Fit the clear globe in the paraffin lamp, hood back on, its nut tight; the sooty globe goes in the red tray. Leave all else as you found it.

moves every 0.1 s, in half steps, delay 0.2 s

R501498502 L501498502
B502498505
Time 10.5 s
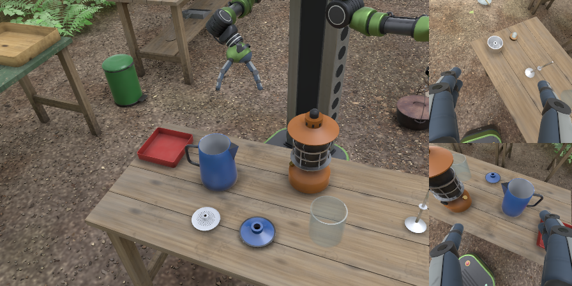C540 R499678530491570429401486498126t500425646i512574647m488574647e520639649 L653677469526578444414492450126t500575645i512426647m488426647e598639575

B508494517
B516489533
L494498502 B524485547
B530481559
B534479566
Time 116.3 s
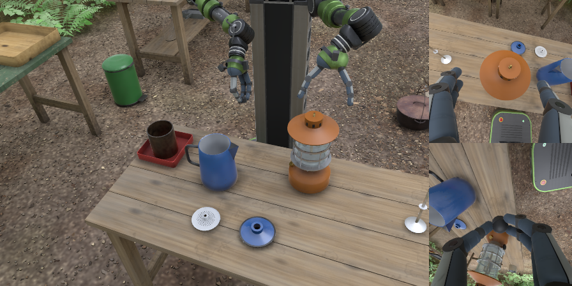C540 R504692533510593466550525583018t500480644i512514646m488515646e468634642 L565666485470573439408493538126t500574645i512426646m488426646e582637596

R575424409514474503500 L547564542453524524500
R575424409514474503500 L537576542451520522500
R577426408515474505500 L521588541451514522500
R577426408515472505500 L505596537449508523500
R577426408515472505500 L485596529451502522500
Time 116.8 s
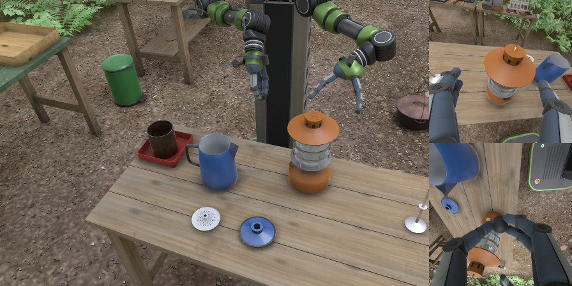C540 R520677514512597477534517592018t500480644i512514646m488515646e480639619 L573679493448544427417494555126t500575645i512426646m488426647e573636595

R577428408515470505500 L468592518454498521500
R577430408517468506500 L453578500463494516500
R579432407518466508500 L446560479474494512500
R580436405521464510500 L445538460486496507500
R580444405521460511500t500519493i500490496m500482492 L448522446492498503500
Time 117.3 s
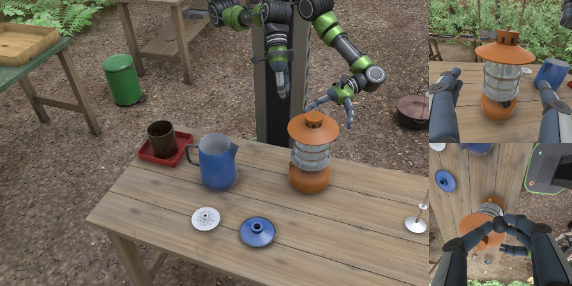C540 R538662493510599493510506599018t500480644i512514646m488515646e495635590 L566696493445511417417499555126t500575645i512426646m488426647e577637590

R576456410522458513500t500517493m500483492 L453512441
R567468422520458514500t500520492i500488496m500481492 L455508440
R553482440517464513500t500522490i500487494m500479490 L460504444
R536492459512474510500t500523490i500486494 L466502453
R518496480507484506500 L472502464
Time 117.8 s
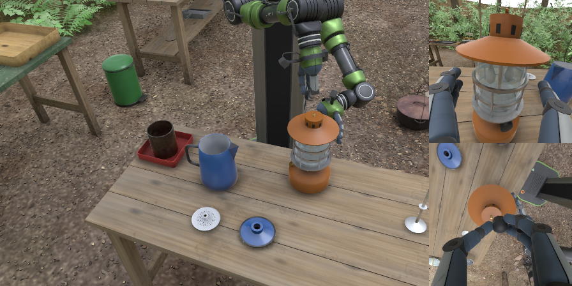C540 R551655477501600509484491598017t500480644i512514646m488515646e509620564 L558699482446509417416500555126t500575645i512426646m488426647e583639582

Rt500520492i500488496m500480491 L478502474500500500500
Rt500515494i500492497m500484493 L484500485
R499498503 L490498491
L494498496
hold
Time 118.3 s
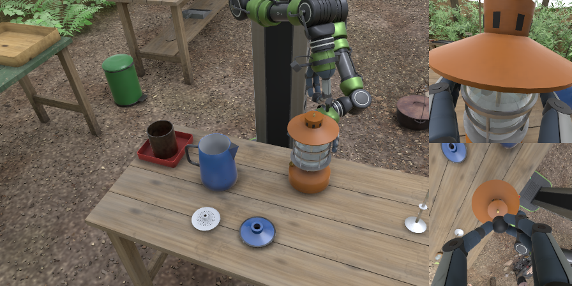C540 R553655474497599512478488597018t500480644i512514646m488516646e512616560 L554700476446509416416500554126t500575645i512426646m488426647e585639578

hold
hold
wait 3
R496498506
L497498503
hold
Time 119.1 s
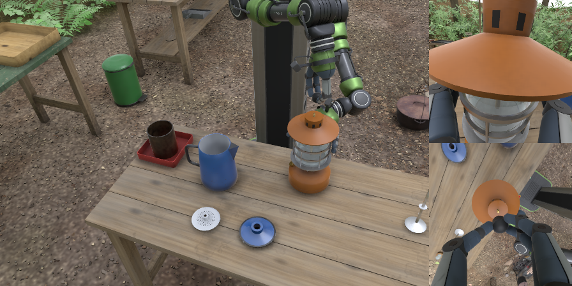C540 R553655474497599512478488597018t500480644i512514646m488516646e512616560 L553700476446509417416500555126t500575645i512426646m488426647e585639577

hold
hold
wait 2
Re499492498 Le502494493
hold
hold
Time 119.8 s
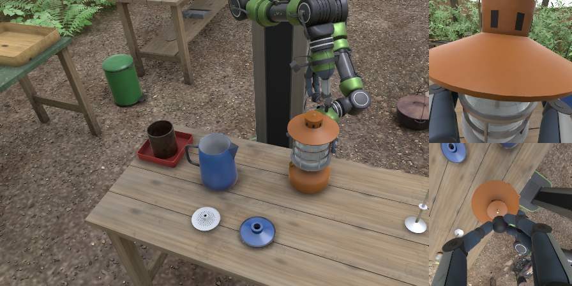C540 R553655474497599512478488597018t500480644i512514646m488516646e511616560 L553700476446509417416500555126t500575645i512426646m488426647e585639577

hold
hold
R497506503
R497516503
R495534504
R495546504
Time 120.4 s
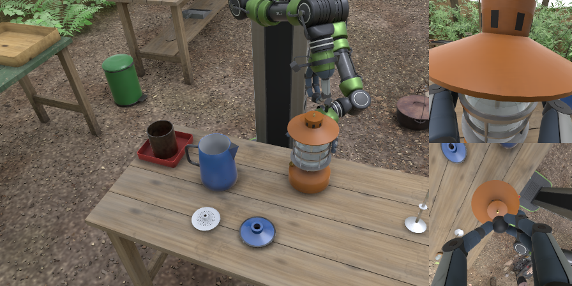C540 R553656474497599512478488597018t500480644i512514646m488516646e511615560 L553700476446509417416500555126t500575645i512426646m488426647e585638577

R495550504
R495548504
R497538503
R497528503
R499520503
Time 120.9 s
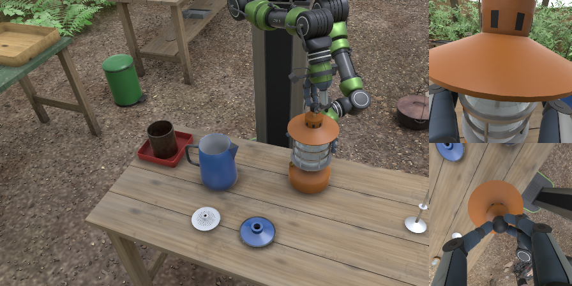C540 R552666474497599512478488597018t500480644i512514646m488516646e510617561 L553700476446509417416500555126t500575645i512426646m488426647e585638577

R499514503500502500500
R499512504500510500500t500514495
R499508503500522500500
R497504503500552500500
R495500504500582500500t500516495i500491497m500483493
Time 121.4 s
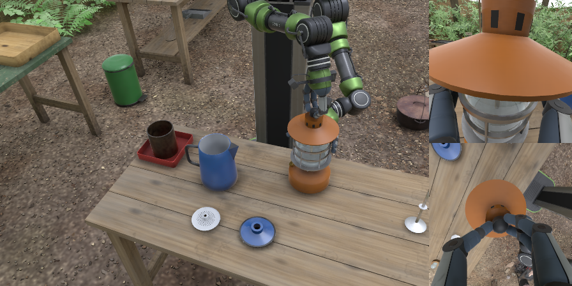C540 R553669475498599512483488598018t500480644i512514646m488516646e510617562 L553700476446509417416500555126t500575645i512426646m488426647e585638577

R496500506500612500500t500518493i500489496m500481491
R496500506500630500500t500516494i500491497m500483492
R498500505499640503500t500519493i500489496m500481492
R498500505499642503500t500521491i500488495m500480490
R498500505499644503500t500519493i500490496m500481492
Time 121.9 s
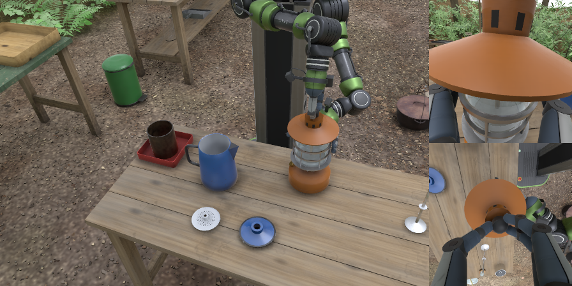C540 R553669475507599511553487583017t500480644i512513646m488515645e515613559 L553700476446509417416500555126t500575645i512426646m488426647e585638577

R498500505498644501500t500521491i500488495m500480490
R498498505501644502500i500487495m500479490
R499498504501644502500
R499498503501644502500t500521491e518406438
R499498503500644500500t500519493i500489496m500480491
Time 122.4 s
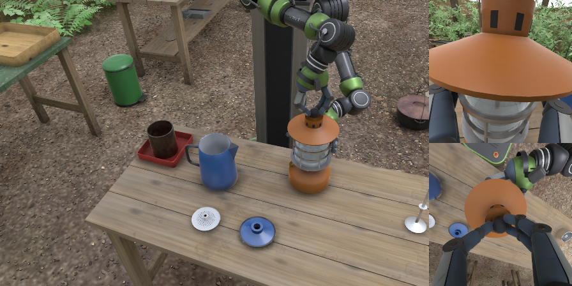C540 R553669475512599499598487488017t500480644i512513646m488515645e520601549 L553700476446509417416500555126t500575645i512426646m488426647e585638577

R499498503500644500500t500521491i500487495m500479490
R499498503500644500500
R499498503500644500500
R499498503500644500500
R498498501500644500500
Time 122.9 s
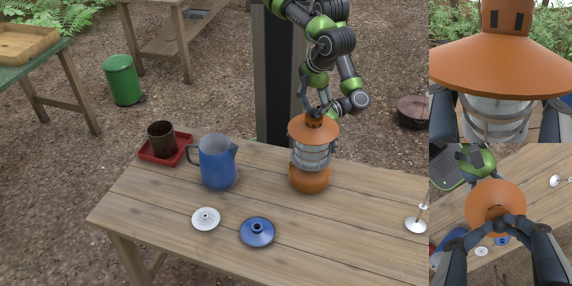C540 R553669475504599488542488410017t500480644i512513646m488515645e521586540 L553700476446509416416500555126t500575645i512426646m488426647e585638576

R498498501499644498500 L499498503
R498498501499644498500
R498498501499644496500
R498498501499646496500
R498498501499646496500
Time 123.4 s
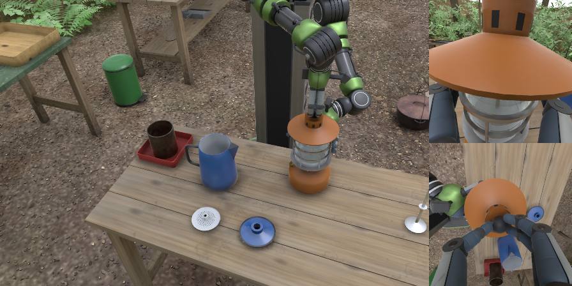C540 R553669475493599489454487412017t500480644i512513646m488515645e514596543 L553700476446509417416500555126t500575645i512426646m488426647e585638576

R498498501499646498500
R496498501497644499500
R496498501497644499500
R498498501496644499500
R498498501496642499500
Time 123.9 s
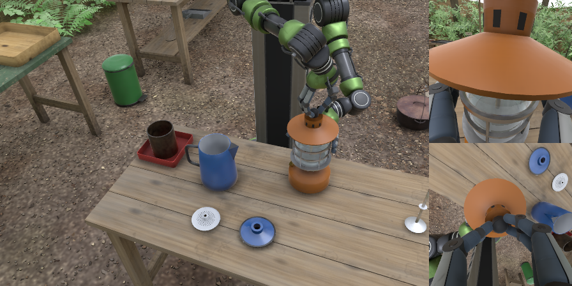C540 R553669475486599501401486493017t500480644i512513646m488515645e509610553 L553700476446509417416500555126t500575645i512426646m488426647e585638576

R498498501496634499500
R498498501495610498500
R498498501495580498500
R498498501496548499500
hold
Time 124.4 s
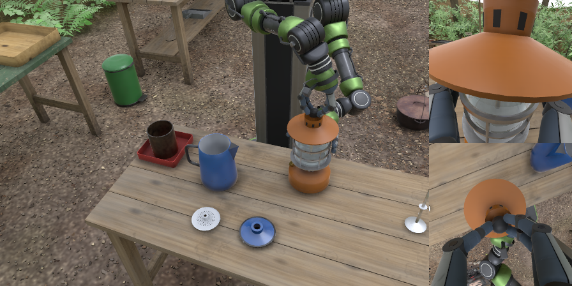C540 R553669475492599510430487571017t500480644i512513646m488515645e508616560 L553700476446509417416500555126t500575645i512426646m488426647e585638576

hold
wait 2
R499496503t500516494i500490496m500484493
R499496503500498500500t500506498i500497499m500494498
R499492503500494500500t500499500i500501500m500501500
R499490503498486501500t500498500i500502500m500502500
